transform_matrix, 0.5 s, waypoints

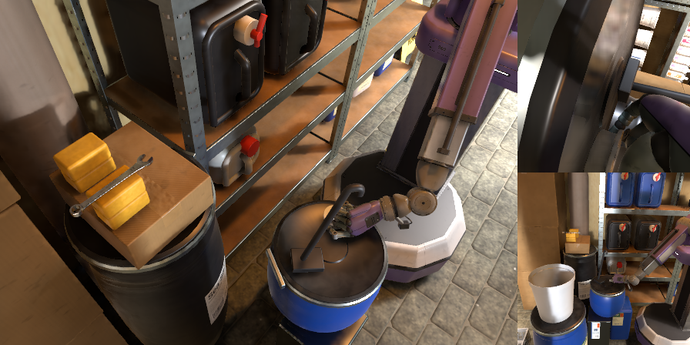R 553 -45 681, 3 -88 -47, 100 3 0, 32, tips 15 10 116, 15 81 110, 7 33 70, -8 29 65, -17 31 57. Camera 1140 161 1594, -49 -39 -78, -64 77 2
matrix: -0.015 0.999 0.029 0.553 0.470 0.033 -0.882 -0.045 -0.882 0.001 -0.470 0.681; gripper: 0.032; thumb: 0.015 0.010 0.116; index: 0.015 0.081 0.110; middle: 0.007 0.033 0.070; ring: -0.008 0.029 0.065; little: -0.017 0.031 0.057

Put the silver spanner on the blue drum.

matrix: -0.014 0.999 0.029 0.553 0.470 0.033 -0.882 -0.037 -0.883 0.001 -0.470 0.695; gripper: 0.057; thumb: 0.016 -0.007 0.122; index: 0.015 0.099 0.120; middle: 0.007 0.035 0.083; ring: -0.009 0.031 0.074; little: -0.017 0.032 0.066
